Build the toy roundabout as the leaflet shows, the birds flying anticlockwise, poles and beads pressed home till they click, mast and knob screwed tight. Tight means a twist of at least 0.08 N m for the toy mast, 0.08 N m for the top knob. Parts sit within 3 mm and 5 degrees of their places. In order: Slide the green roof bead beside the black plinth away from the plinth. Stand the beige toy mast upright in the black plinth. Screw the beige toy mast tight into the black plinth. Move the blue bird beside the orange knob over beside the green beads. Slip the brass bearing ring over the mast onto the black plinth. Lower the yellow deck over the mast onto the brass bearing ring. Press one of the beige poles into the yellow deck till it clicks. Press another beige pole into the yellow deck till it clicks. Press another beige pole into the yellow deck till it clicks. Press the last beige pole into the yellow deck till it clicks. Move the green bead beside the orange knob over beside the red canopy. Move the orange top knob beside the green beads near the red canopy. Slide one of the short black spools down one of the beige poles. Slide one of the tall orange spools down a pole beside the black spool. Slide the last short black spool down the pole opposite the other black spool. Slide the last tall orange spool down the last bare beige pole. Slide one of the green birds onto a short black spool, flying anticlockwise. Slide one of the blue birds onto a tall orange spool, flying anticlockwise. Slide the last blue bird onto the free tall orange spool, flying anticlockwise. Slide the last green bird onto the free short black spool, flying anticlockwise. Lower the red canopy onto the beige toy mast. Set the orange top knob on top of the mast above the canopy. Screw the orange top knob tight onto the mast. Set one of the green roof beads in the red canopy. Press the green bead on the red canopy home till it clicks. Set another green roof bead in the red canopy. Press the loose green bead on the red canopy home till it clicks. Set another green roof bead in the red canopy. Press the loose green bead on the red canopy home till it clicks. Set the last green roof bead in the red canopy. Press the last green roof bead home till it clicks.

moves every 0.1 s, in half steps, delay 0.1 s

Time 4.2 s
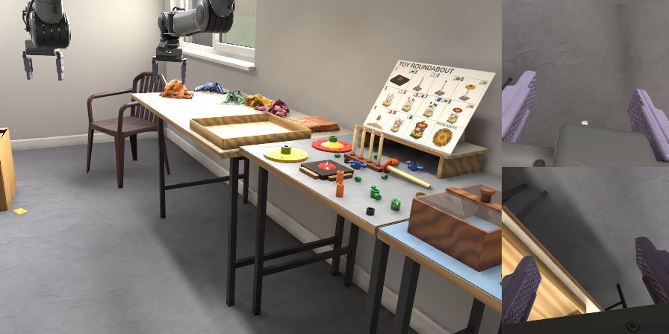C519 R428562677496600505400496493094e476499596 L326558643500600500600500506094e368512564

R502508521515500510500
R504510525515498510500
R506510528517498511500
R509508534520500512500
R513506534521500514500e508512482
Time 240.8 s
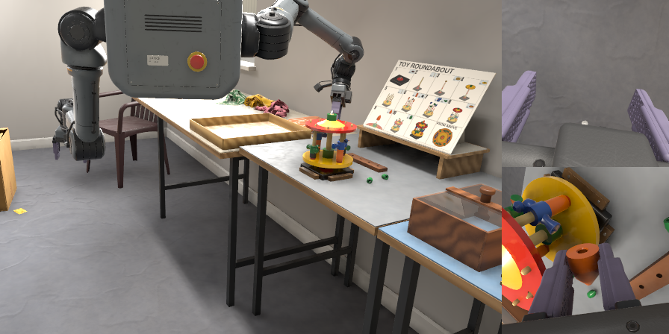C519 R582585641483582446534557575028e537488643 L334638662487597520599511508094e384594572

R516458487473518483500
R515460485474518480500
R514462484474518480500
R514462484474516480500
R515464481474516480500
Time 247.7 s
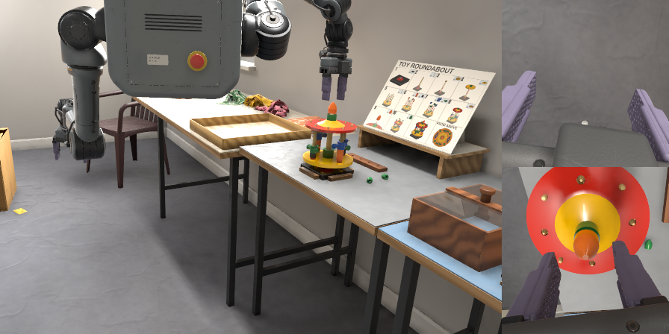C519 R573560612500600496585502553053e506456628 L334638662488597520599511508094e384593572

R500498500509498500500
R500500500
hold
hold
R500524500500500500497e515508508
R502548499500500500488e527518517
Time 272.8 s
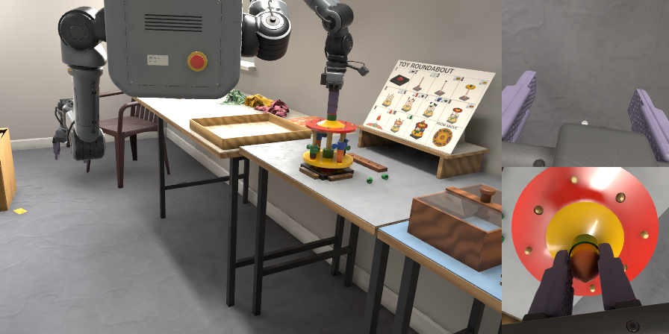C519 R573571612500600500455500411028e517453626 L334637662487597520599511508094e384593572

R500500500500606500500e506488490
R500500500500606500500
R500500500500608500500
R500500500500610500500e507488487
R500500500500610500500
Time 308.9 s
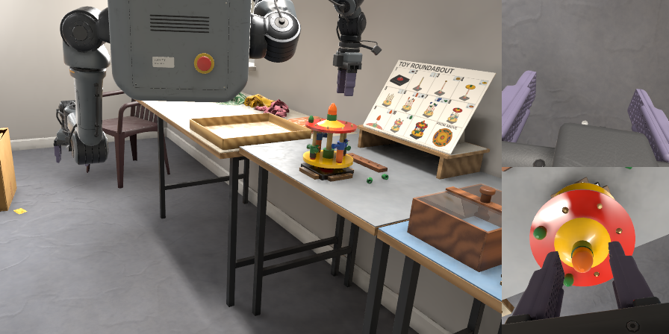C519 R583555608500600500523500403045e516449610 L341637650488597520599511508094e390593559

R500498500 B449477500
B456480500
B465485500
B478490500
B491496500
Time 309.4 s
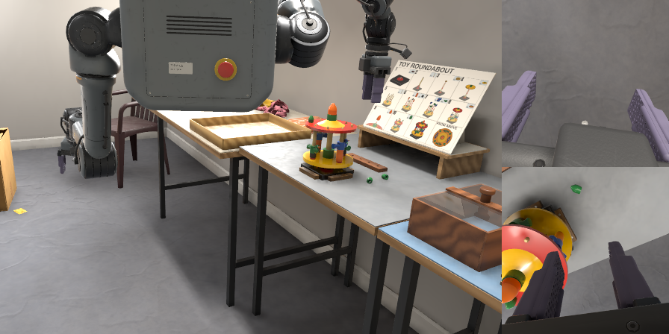C519 R596555582500600500523500403045e529449585 L354638624488597520599511508094e404593534

hold
hold
hold
hold
hold
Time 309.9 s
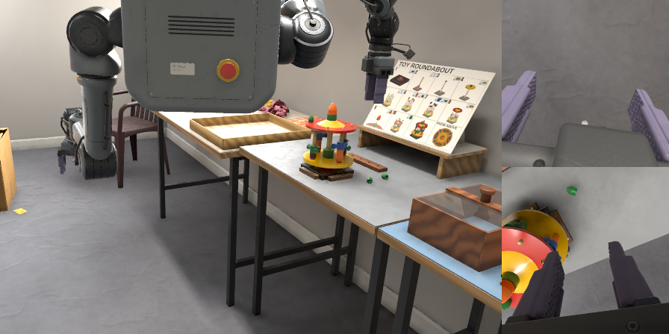C519 R597555581500600500523500403045e530449582 L355637623487597520599511508094e405593532

hold
hold
hold
R498512505508496507500
R498526513516492517500
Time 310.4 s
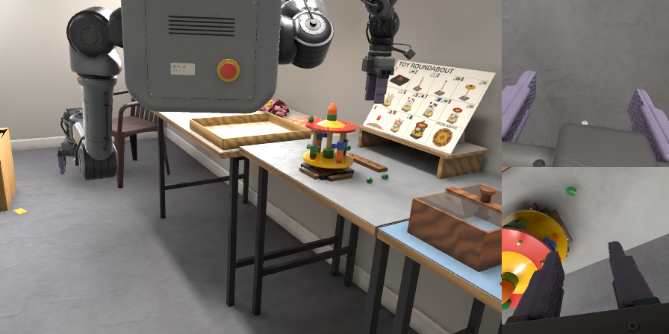C519 R597556581499600500524501403045e532448582 L355638623487597520599511508094e405593532

R500534516520490521500
R500536518523488522497
R499538519526488523500
R499536519527488522500
R499536519527488522500
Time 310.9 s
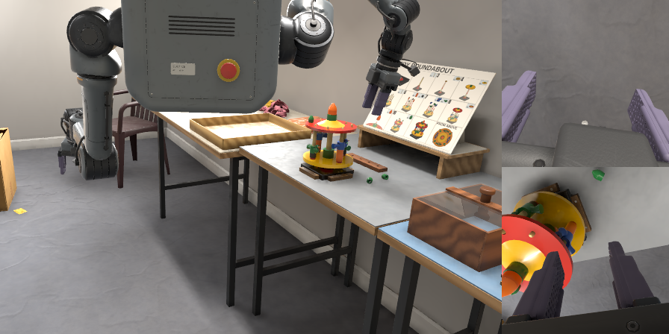C519 R597564585481597517531523408045e553449581 L355638623488597520599511508094e405593532

R499536519527488522497
R499536519529488521500
R499536519529490521500
R500534516529490521500
R500534516530490518500
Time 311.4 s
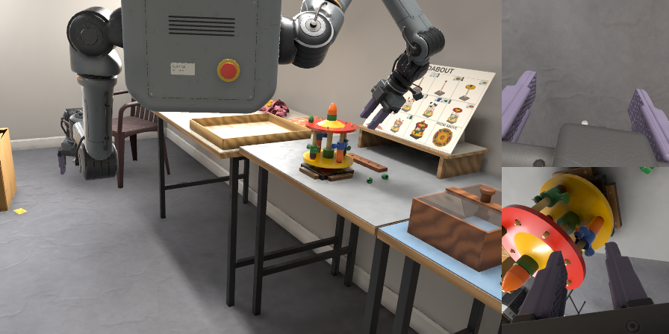C519 R596575591457581540532555423039e587460572 L355638623488597520599511508094e405593532

R500534518530492518500e591556445
R500532518531492520496e592558426
R501532515530492518500e584568428
R501534515530494518495
R500532518532494517500
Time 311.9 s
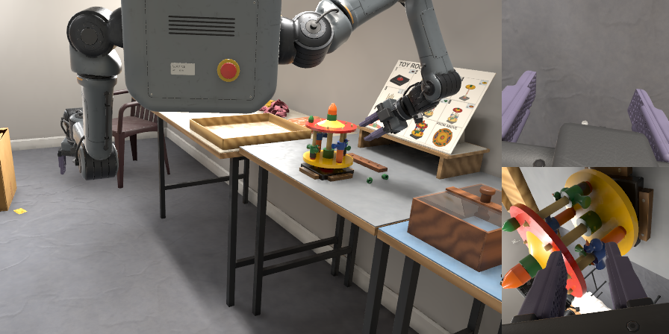C519 R596584595440557555526580445039e610479555 L355638623488597520599511508094e405593532

R501532515532494517500
R501532515532496517500e546602430
R501532515532496517497
R501532515532496517500
R503532514533498514500
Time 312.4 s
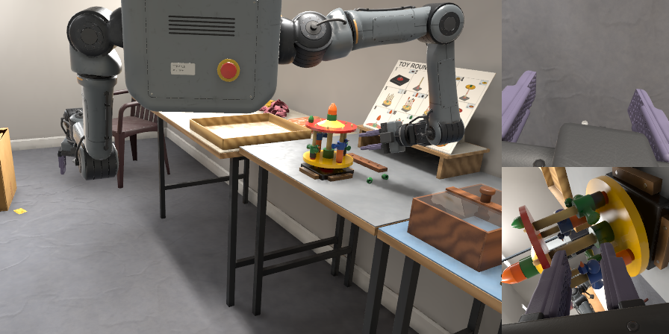C519 R597593600429528565513595473031e621508537 L355638623488597520599511508094e405593532

R503528514531500515500
R504526512528500514500
R502520508522500511500
R501514506513500507500
R502508504506500503500
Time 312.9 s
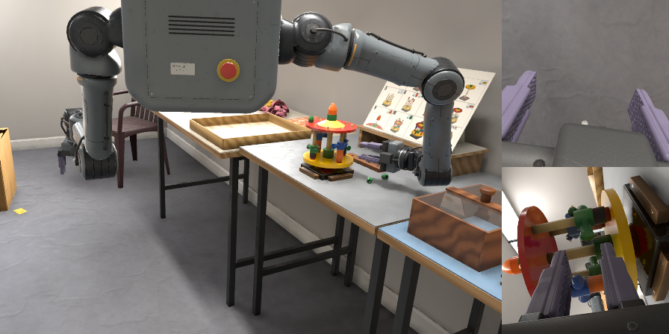C519 R597600603427502568501600498031e618536524 L355637623487597520599511508094e405593532

hold
hold
hold
R488500511
R474500523
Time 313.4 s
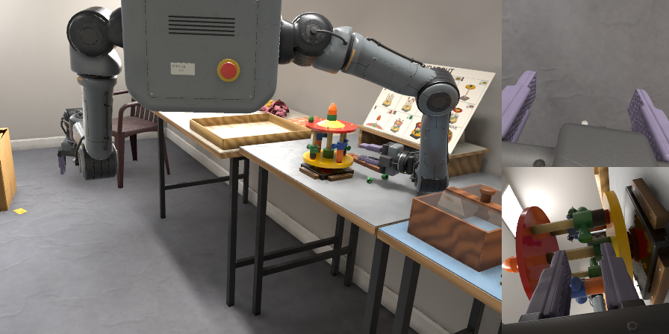C519 R597601603427500568500600500031e618537524 L355638623487597520599511508094e405593532

R469498530
R470498529
R475500525
R479500520
R486500512
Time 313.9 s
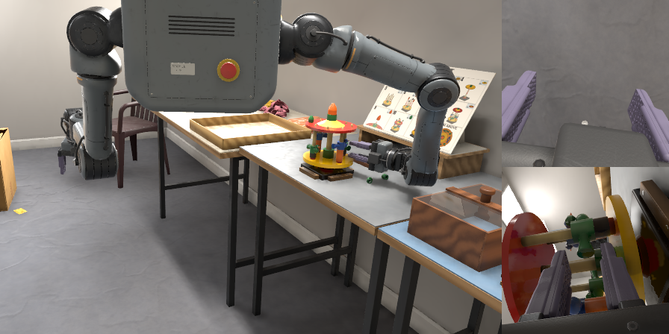C519 R590601610427500568500600500031e618535527 L355638623487597520599511508094e405593532

hold
hold
R502500499500500500480
hold
hold
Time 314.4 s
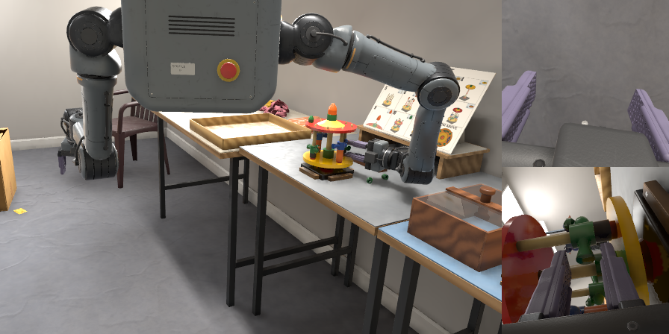C519 R589601612427500568500600500031e619535528 L355638623487597520599511508094e405593532

hold
hold
hold
hold
R500500500500494500494
R503500501500490500500
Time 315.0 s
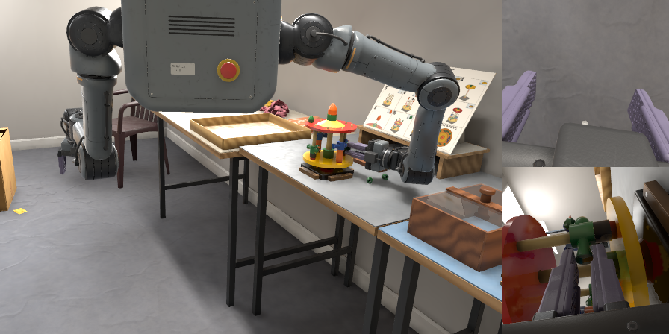C519 R589601612427500568500600500016e619535528 L355638623487597520599511508094e405593532

R504500503500488500500
R503500501500488500500
hold
R502500499500498500514
hold
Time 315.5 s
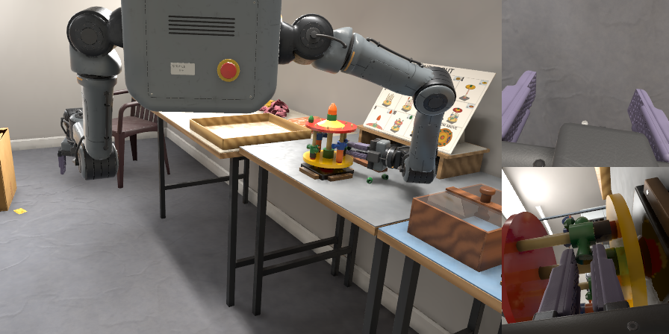C519 R589601612421500561500600500016e618538528 L355638623487597520599511508094e405593532

hold
hold
hold
hold
hold
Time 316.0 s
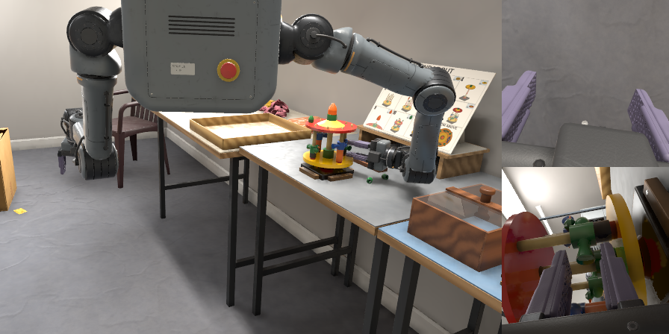C519 R589601612421500561500600500030e617538528 L355638623487597520599511508094e405593532

hold
R524500481499500498500
R550502462494500494503
R551506459487500484500
R540506469482500475505
R526508484478500471500
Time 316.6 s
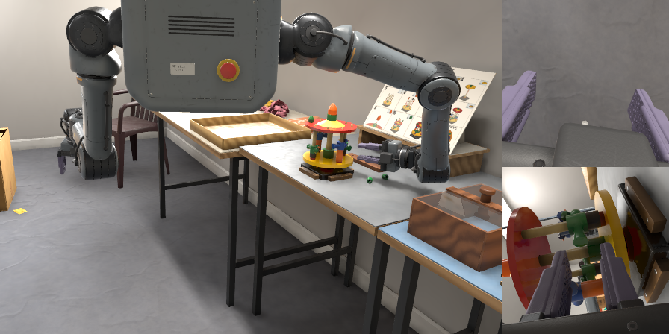C519 R599602604421514560511599491034e620529528 L355638622488597520599511508094e405593532

R513510491477500469504
R510510493477500469500
R509510491477500469503
R509510491475500470500
R511508492475500470500
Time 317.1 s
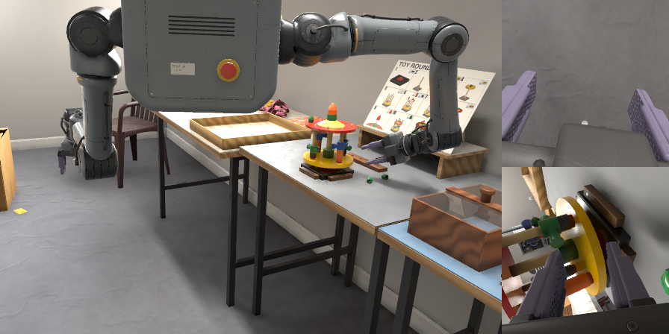C519 R602604602429545555536589473041e621507536 L355638623487597520599511508094e405593532

R510506493478500471500
R510506493480498475504
R508506494485498481500
R504504495490500485500
hold
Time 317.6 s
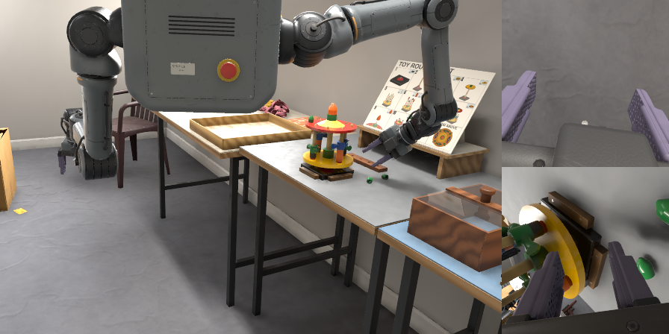C519 R605606600443570544556571458045e616487548 L355638623487597520599511508094e405593532

hold
hold
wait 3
R501498502
hold
hold
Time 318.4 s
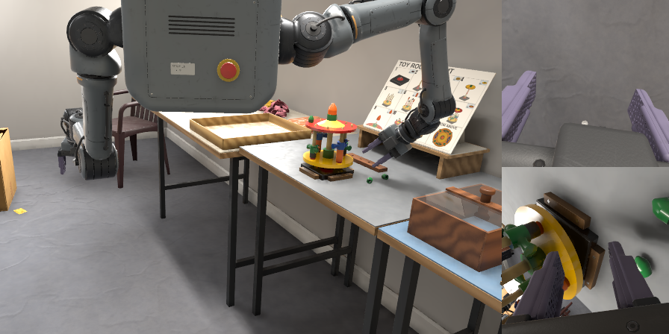C519 R605606600444571543556571457045e615487549 L355638623488597520599511508094e405593532

hold
B496501500
B484504500
B469508500
B457511501
B452512501
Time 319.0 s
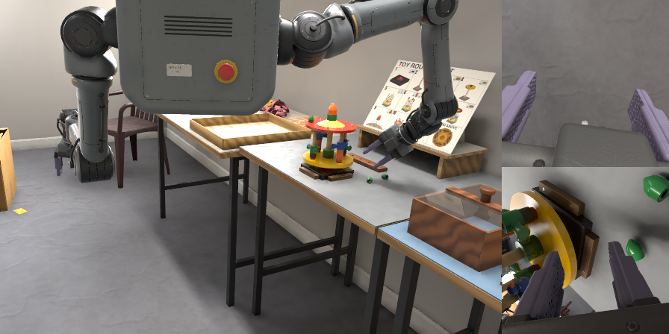C519 R603606588444571543556571457045e613487537 L353637611487597520599511508094e402593520

B455511501
R502498504500500500500 B465508500
R502498508 B480504500
hold
hold
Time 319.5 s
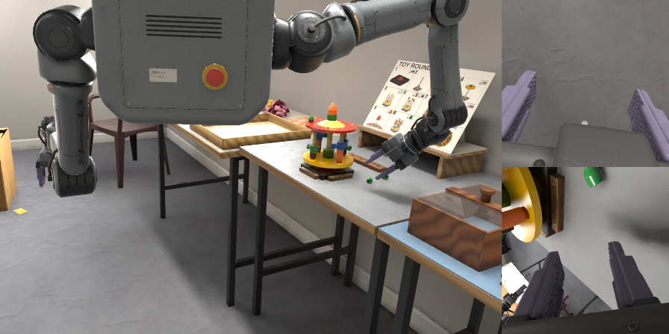C519 R600606571444571543556571457045e610487521 L350638593487597520599511508094e400593504

hold
hold
hold
hold
hold
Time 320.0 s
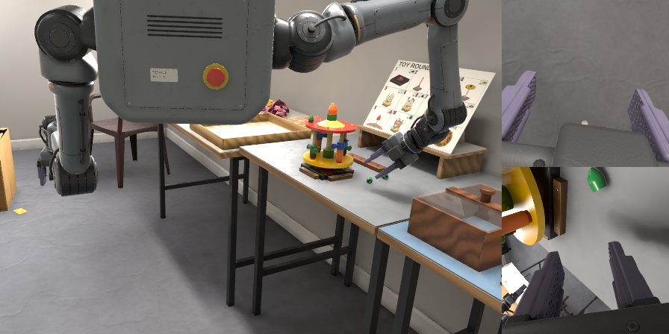C519 R600606573444571543556571457045e610487522 L350638595487597520599511508094e400593505

R505502509500494491500
R510504515500486482500
R514502522498482476500
R517502527497480472497
R517504527494478472500
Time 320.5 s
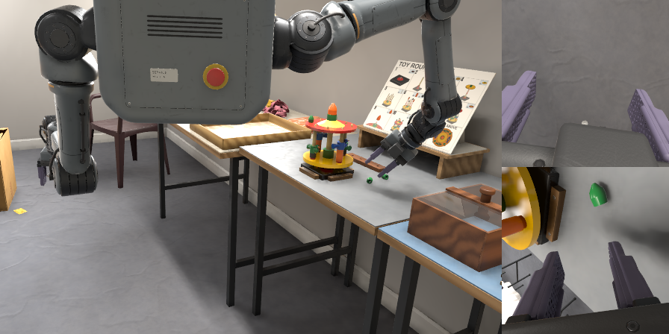C519 R603606577452580535572559465045e606483529 L350638595487597520599511508094e400593504

R517504527495476473500
R519502526495476473500
R519502526495476473500
R516502526493474474500
R516502526492474477500
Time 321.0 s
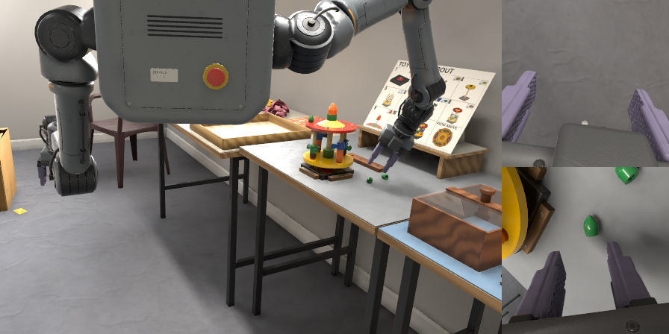C519 R607607585467592521591537482042e596478543 L350638595487597520599511508094e400593504

R519502526490474478500
R518504525490474478500e444504564
R518504525490474478500e436512571
R516504526489472479497e436520566
R519504526487472480500e439526560
